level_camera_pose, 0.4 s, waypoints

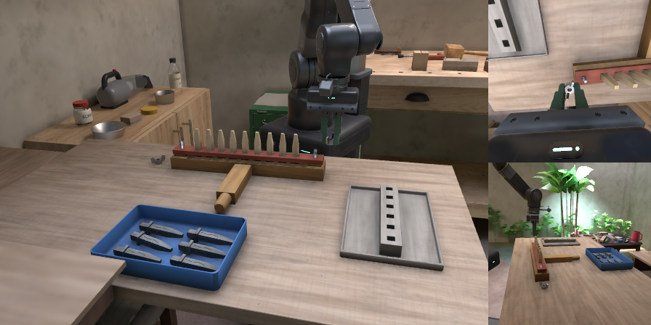R 190 367 924, 0 100 0, -96 0 28, 17. Base. Camera 469, -2 41 91, 100 4 0
R548592481500600500404500528017 B500500500

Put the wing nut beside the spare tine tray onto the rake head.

R539594483500600500401500513000
